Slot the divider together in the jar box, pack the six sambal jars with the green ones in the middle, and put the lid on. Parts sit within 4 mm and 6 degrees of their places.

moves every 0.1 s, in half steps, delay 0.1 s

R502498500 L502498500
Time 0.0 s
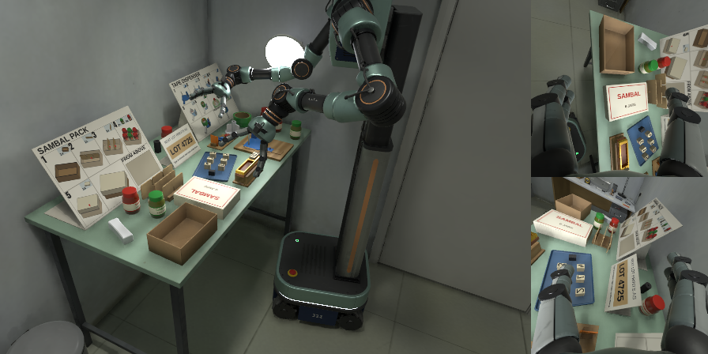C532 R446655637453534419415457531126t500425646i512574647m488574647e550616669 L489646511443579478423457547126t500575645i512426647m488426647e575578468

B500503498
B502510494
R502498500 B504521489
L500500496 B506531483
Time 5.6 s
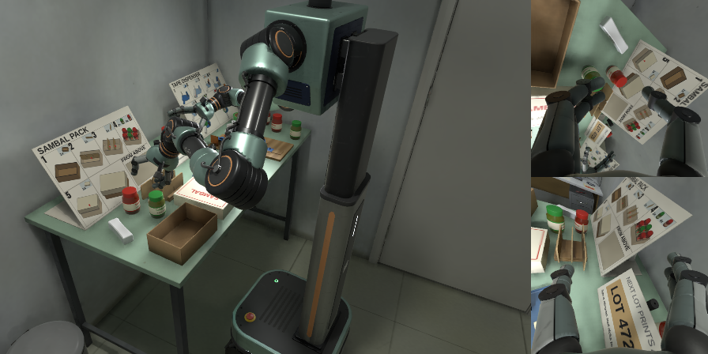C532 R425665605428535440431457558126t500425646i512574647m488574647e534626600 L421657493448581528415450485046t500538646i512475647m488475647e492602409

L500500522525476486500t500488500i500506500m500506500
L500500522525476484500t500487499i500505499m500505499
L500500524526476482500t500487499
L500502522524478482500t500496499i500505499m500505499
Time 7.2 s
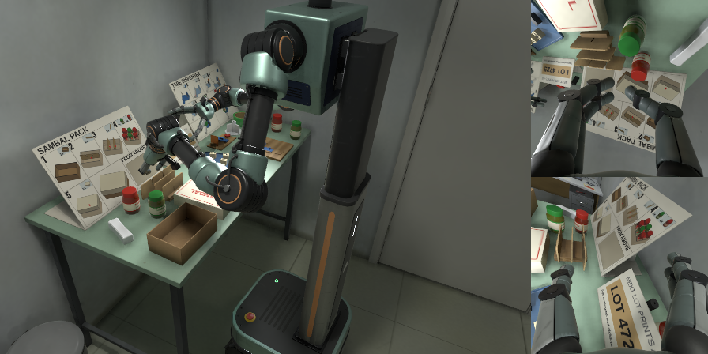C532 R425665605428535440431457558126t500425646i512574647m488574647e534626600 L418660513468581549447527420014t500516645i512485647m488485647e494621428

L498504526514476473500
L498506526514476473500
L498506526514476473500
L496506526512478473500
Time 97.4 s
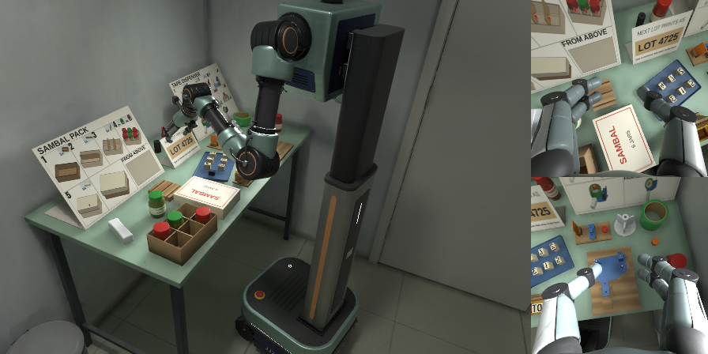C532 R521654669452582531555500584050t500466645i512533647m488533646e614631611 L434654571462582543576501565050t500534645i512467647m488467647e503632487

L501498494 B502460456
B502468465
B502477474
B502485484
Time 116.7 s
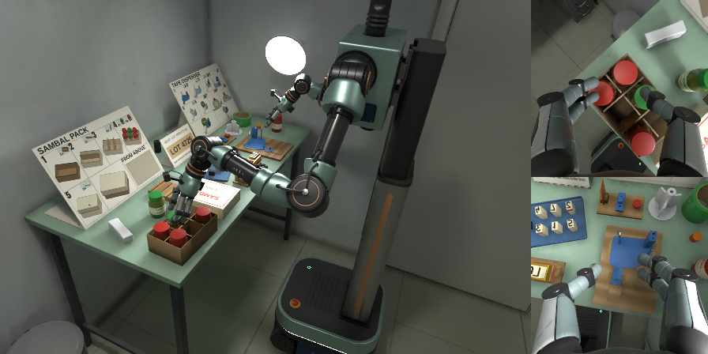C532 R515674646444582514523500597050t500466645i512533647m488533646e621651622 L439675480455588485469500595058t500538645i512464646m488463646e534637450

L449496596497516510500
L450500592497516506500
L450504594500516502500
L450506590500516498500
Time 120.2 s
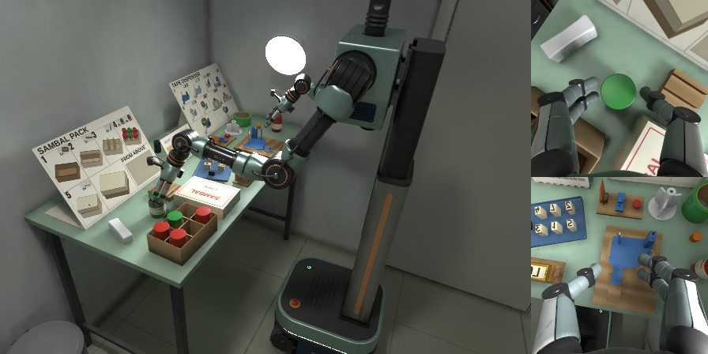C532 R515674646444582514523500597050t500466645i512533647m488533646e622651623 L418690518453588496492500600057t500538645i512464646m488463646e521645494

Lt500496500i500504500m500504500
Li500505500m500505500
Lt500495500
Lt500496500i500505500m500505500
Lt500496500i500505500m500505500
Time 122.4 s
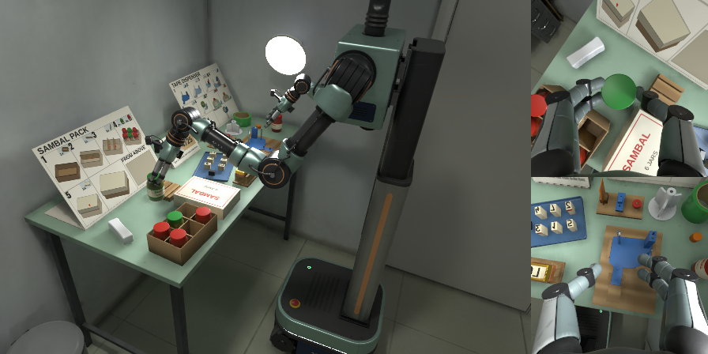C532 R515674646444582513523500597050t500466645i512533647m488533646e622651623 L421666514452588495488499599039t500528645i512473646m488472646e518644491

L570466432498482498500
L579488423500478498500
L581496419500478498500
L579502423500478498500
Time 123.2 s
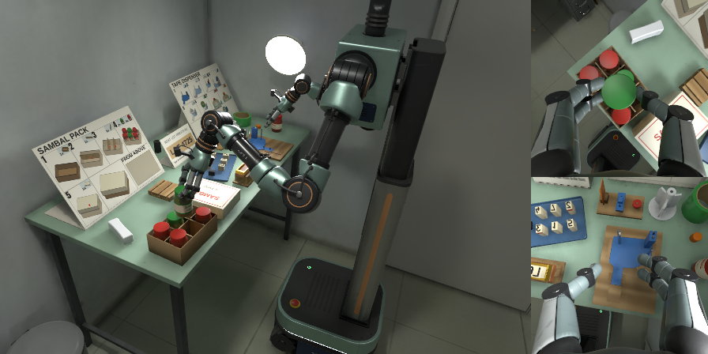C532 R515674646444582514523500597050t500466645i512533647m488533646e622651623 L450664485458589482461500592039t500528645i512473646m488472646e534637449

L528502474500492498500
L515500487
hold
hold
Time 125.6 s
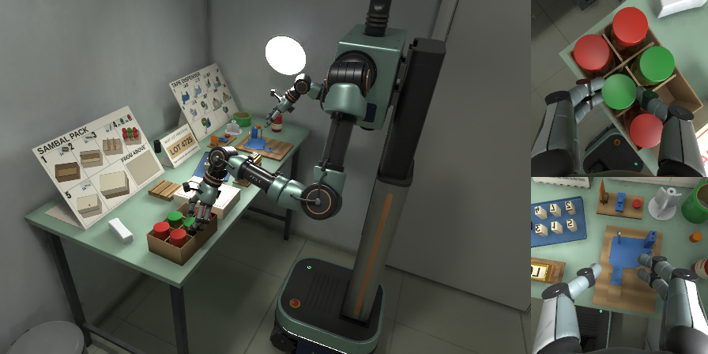C532 R515674646444582514523500597050t500466645i512533647m488533646e622651623 L454689481459589480458502591039t500528645i512473646m488472646e546644454

R506500521498518500500 L502502498t500499500i500501500m500500501
R507502531498528498500 Lt500501500i500498500m500498500
R509502539498534498500 Lt500502500i500497500m500497500
R510502541498536498500 L502502498t500502500i500496500m500496500
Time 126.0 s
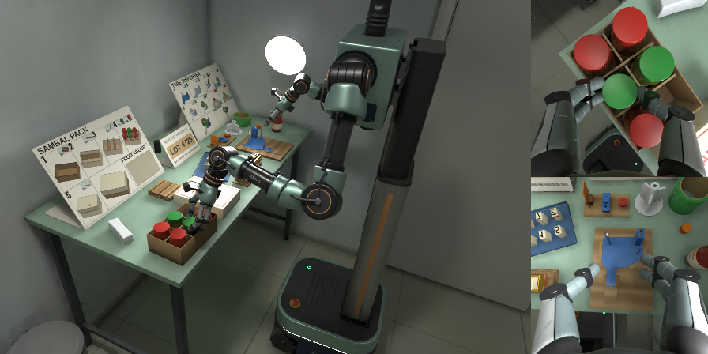C532 R516674652449583522541501591057t500463645i512536647m488536646e620651624 L454689481459589480458502591043t500531645i512471646m488472646e546644454

R510502541498538498500
R510500541498538498500 Lm500495501
R510500543498536498500 L504496498m500494501
R510502543498536498500 L504476498
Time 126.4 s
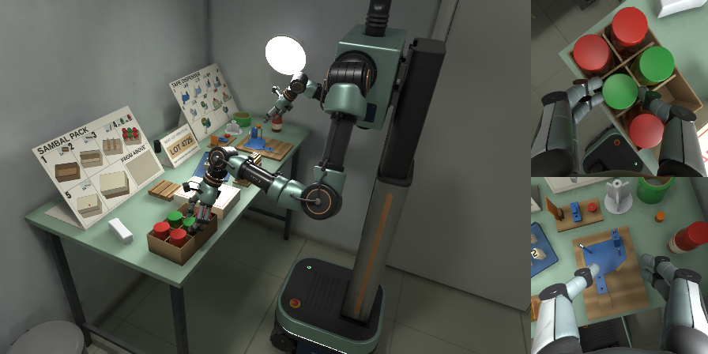C532 R519675662458584534564502577057t500462645i512536647m488537646e617651626 L454689481459589480458501591046t500533645i512468646m488471646e546644454

R510504545498538498500 L504450502500502500500m500493501
R512504547498538498500 L505430516500510504500m500498500
R512502549498536498500 L509426531499520506500t500501500i500499500m500501500
R512504551498538498500 L516444544499528506500
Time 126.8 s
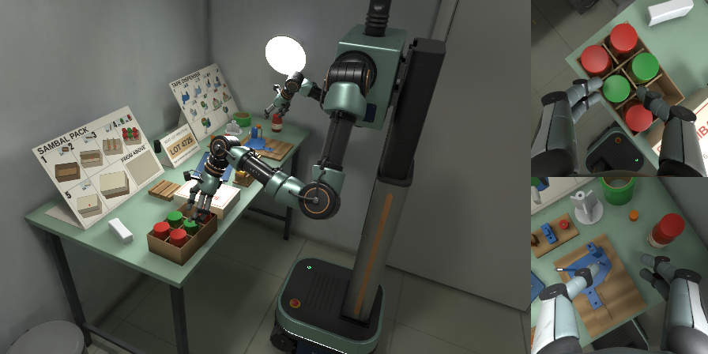C532 R521676672470585542583502556057t500462645i512536647m488537646e613651631 L455676485456588483465501594049t500533645i512468646m488466647e544640449

R511504555498538498500 L519466552499534506500
R511504557498538498500 L519478554499536508500t500501500
R513506557498536498500 L519480556499536508500
R513506559498536498500 L519480556499536508500
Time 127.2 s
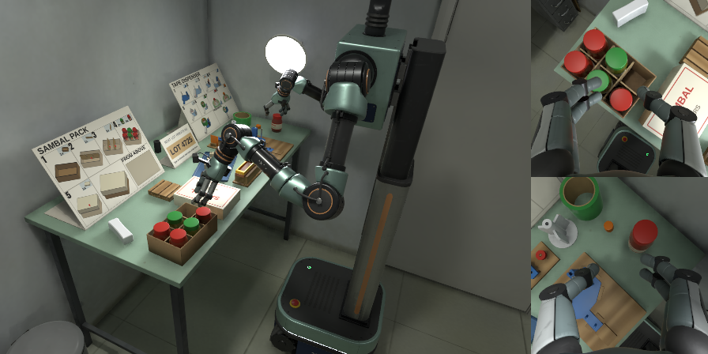C532 R523678685484587547595501530057t500462645i512536647m488537646e607648637 L459670497449586495490500600049t500534645i512468646m488467647e548643452

R513506559498536498500 L519482554499536506500
R513506559498536500500 L519484556501538506500
R513506555498532500500 L519486556502538504500
R510504543498524498500 L519488556502538504500
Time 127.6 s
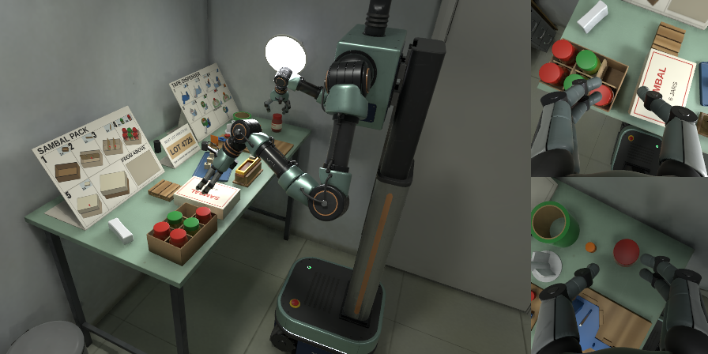C532 R526680697497588548600501505057t500462645i512536647m488537646e602645644 L462667509446583509518501598050t500534645i512468646m488467647e553646457

R507502529500516498500 L517488556502536504500
R505500514500510500500 L517490552502534502500
L516490546502532502500
L513492535502526502500
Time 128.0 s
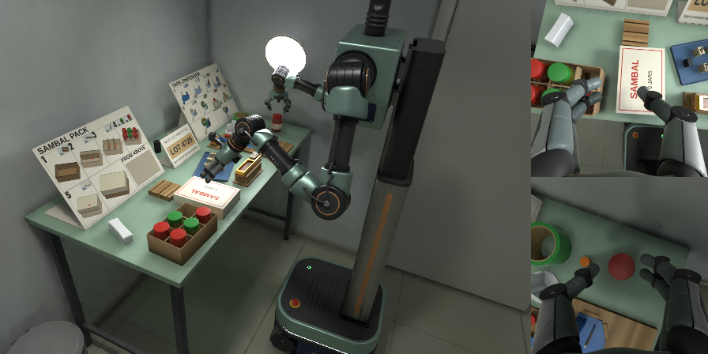C532 R527680701502588548600500496057t500462645i512536647m488537646e599644646 L466665521448582524542501591050t500534645i512468646m488467647e555650464

L508494525502516500500
L505496512500508500500
hold
hold
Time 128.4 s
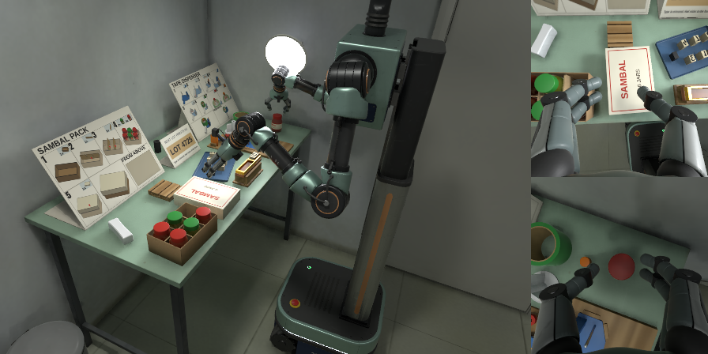C532 R527680701502588548600500496057t500462645i512536647m488537646e599644646 L467665524450582528549501587050t500534645i512468646m488467647e555651467

hold
hold
hold
R500498498
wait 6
R504518500
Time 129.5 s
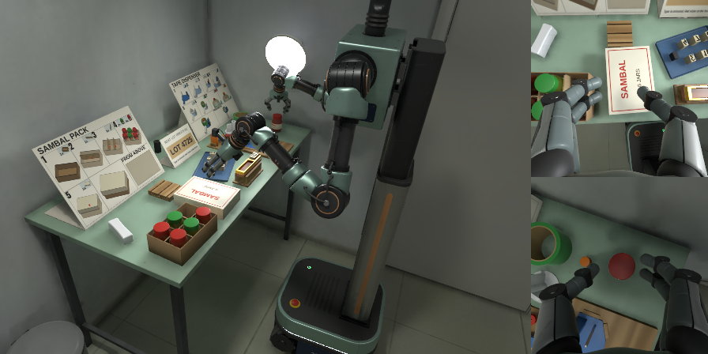C532 R527680701502588548600500496057t500462645i512536647m488537646e599644646 L467665524450582528549501587050t500534645i512468646m488467647e555651467

R506538503502498500500
R506544503
R502536500
R502522498500500500500
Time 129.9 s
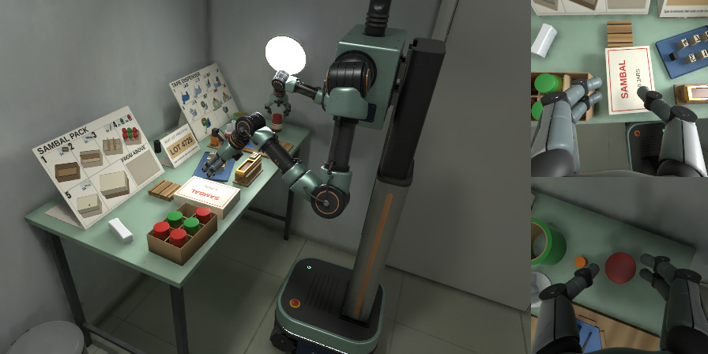C532 R528688702501588548600500497057t500462645i512536647m488537646e600645643 L467665524450582528549501587050t500534645i512468646m488467647e555651467

R502508498
hold
hold
hold
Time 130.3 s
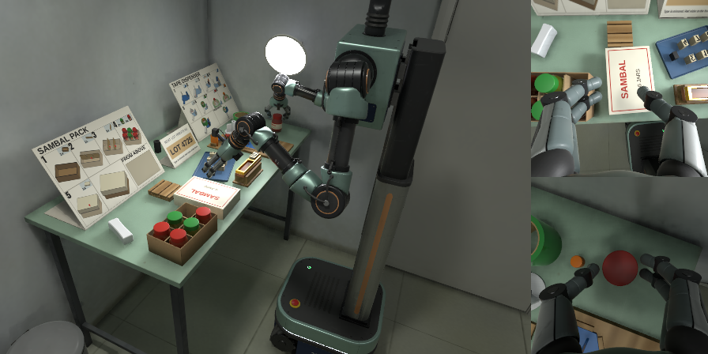C532 R528690702501588548600500497057t500462645i512536647m488537646e600646643 L467665524450582528549501587050t500534645i512468646m488467647e555651467

Rt500505500i500495500m500495500
hold
Rt500505500i500495500
Rt500505500i500495500m500495500
Rt500505500i500495500m500495500
Rt500505500i500495500m500495500
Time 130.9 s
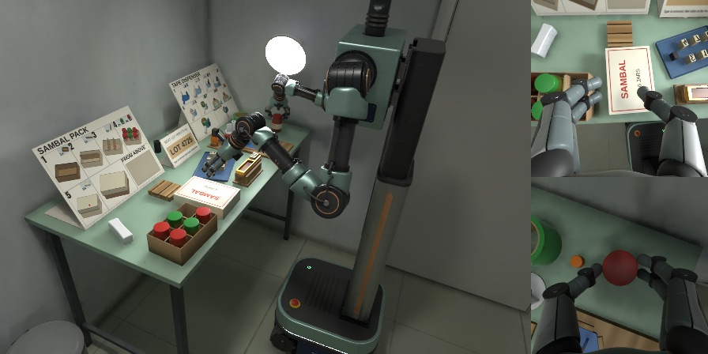C532 R528690702501588548600500497047t500468645i512532647m488532646e600646643 L467665524450582528549501587050t500534645i512468646m488467647e555651467

Rt500501500i500495500m500500501
Rt500505499i500496499m500496499
Rt500514496i500490497m500489497
Rt500523492i500484495m500482495
Rt500524491i500482495m500482495
Rt500525491i500482495m500481495
Rt500524492
hold
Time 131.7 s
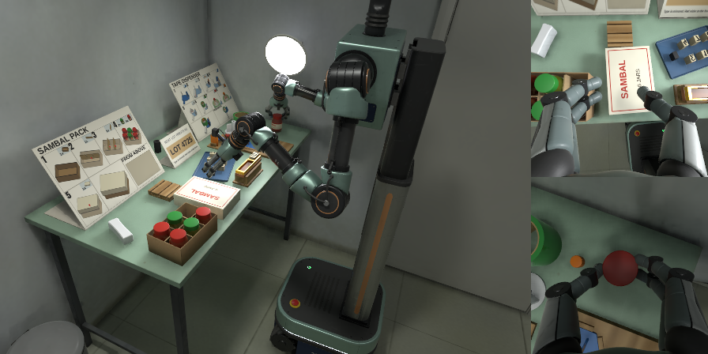C532 R528690702502588548600500497040t500472645i512528646m488529646e600646643 L467665524450582528549500587050t500534645i512468646m488467647e555651467

R500488498
R500468498
R499448488500496500500
R495434465500492500500
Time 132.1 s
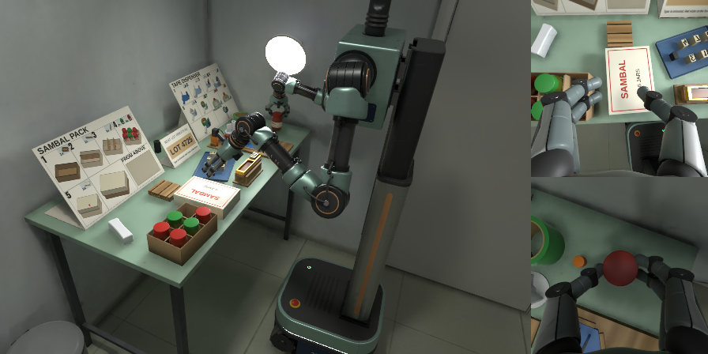C532 R527684701501588548600500498040t500472645i512528646m488529646e600645644 L467665524450582528549501587050t500534645i512468646m488467647e555651467

R491436441500486500500
R487444423500482500500
R486450412500476500500
R484452410500472500500
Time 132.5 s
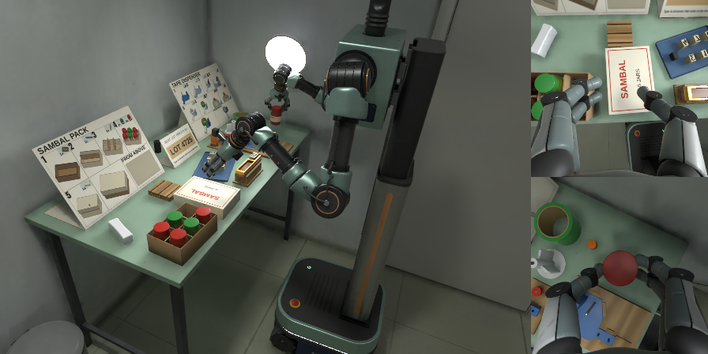C532 R524672686494588548599500512039t500472645i512528646m488529646e600648638 L467665524450582528549501587050t500534645i512468646m488467647e555651467

R483456416500468500500
R485460424500468500500
R488464435500468500500
R487468445500466500500
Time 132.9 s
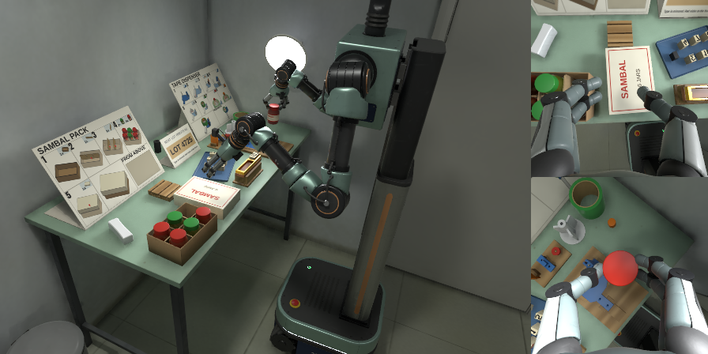C532 R520664669483587545594500535039t500472645i512528646m488529646e597653624 L467665524450582528549500587050t500534645i512468646m488467647e555651467

R488472451500468500500
R492476459498474500500
R495482469498482500500
R496486478500486500500
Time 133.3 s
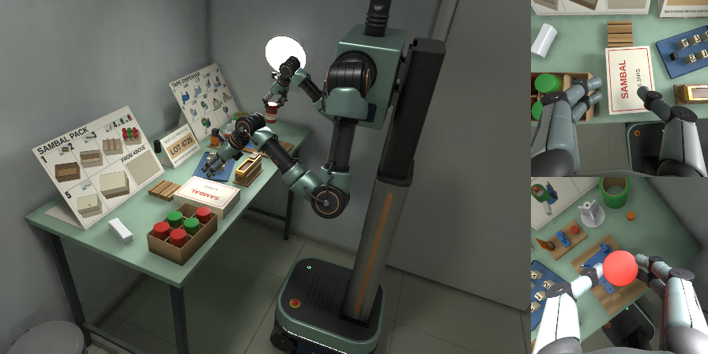C532 R518659660475588541585500553039t500472645i512528646m488529646e594654617 L467665524450582528549500587050t500534645i512468646m488467647e555651467

R497490484
R501494492500496500500
R502496498
hold
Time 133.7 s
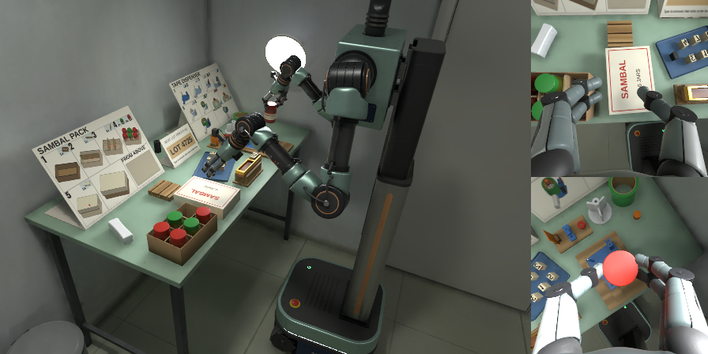C532 R517658658473588540582500557039t500472645i512528646m488529646e593654615 L467665524450582528549500587050t500534645i512468646m488467647e555651467

hold
hold
hold
B501505504
B502514512
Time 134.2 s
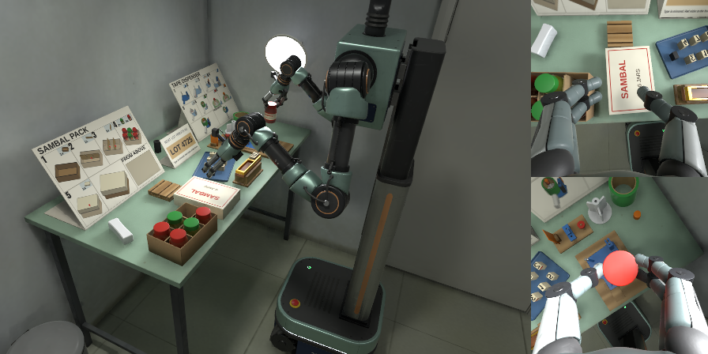C532 R517658658473588540582500557039t500472645i512528646m488529646e593654615 L467665524450582528549501587050t500534645i512468646m488467647e555651467

B504525521
B505535529
L497502490 B507545536
B507552542
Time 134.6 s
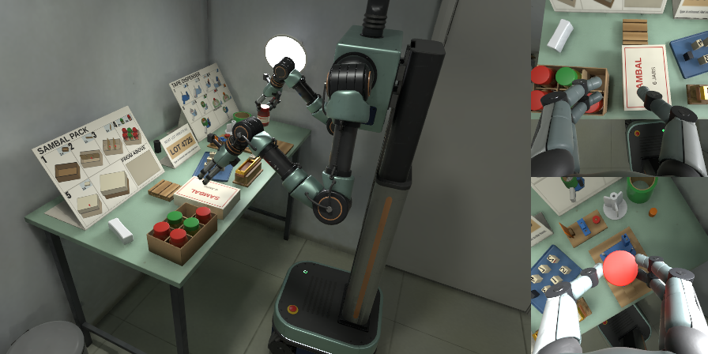C532 R504658643470588537578500562039t500472645i512528646m488529646e580654601 L463665505448582524543501590050t500534645i512468646m488467647e555651451

B508558548
B508561551
B508567555
B508568556
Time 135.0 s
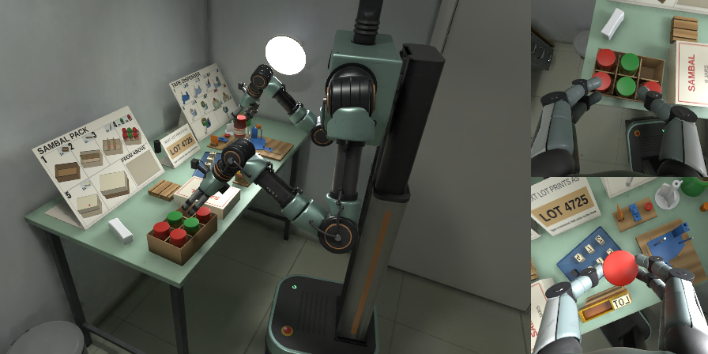C532 R478658605465588533568500573039t500472645i512528646m488529646e559654575 L458665463445582516530501596050t500534645i512468646m488467647e557651422

B508568556
B508566555
B508561550
B507557547
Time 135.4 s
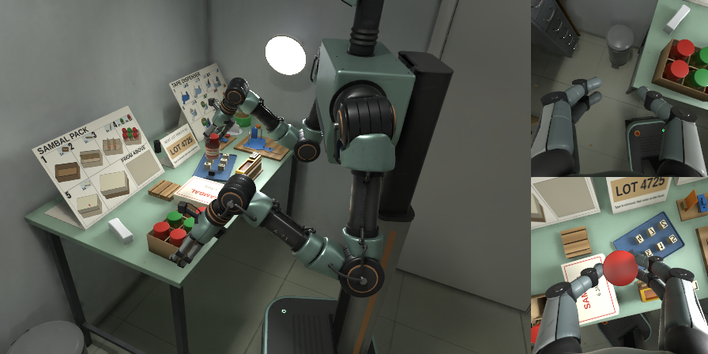C532 R456658557460588527555499583039t500472645i512528646m488529646e542654542 L460665414443582508513500599050t500534645i512468646m488467647e564651391

B507551542
B506543536
B505533528
B503524520
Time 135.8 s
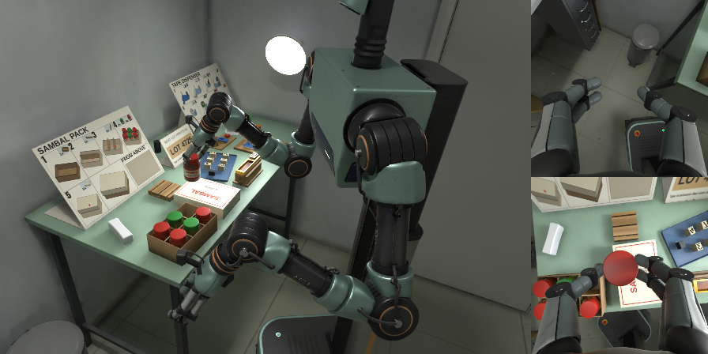C532 R446658522457588522545499589039t500472645i512528646m488529646e533654519 L466665380443582501502500600050t500534645i512468646m488467647e572651372

B502514512
hold
hold
hold
